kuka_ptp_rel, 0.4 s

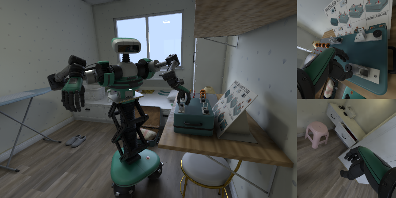R joints 134 98 -107 115 -114 87 -131, 423 -490 1116, 1 1 -100, 82 -57 0, 42, tips 15 18 125, 21 75 125, 4 76 125, -12 76 122, -28 78 109. L joints 111 11 -111 73 84 -103 132, 556 93 1015, -1 0 -100, -25 -97 1, 41, tips 15 -19 125, 24 -75 126, 7 -75 126, -10 -40 66, -22 -39 59. Torso joints 283. Base. Camera 1103 -626 1336, -75 59 -30, 63 78 -4

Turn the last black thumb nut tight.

R: PTP_REL {A1 0.03, A2 -0.06, A3 0.04, A4 0.15, A5 -0.02, A6 0.14, A7 0.15}
R: GRIP(42.1)
L: PTP_REL {A1 0.89, A2 4.13, A3 -0.03, A4 5.10, A5 -0.48, A6 -0.06, A7 0.97}
L: GRIP(32.8)
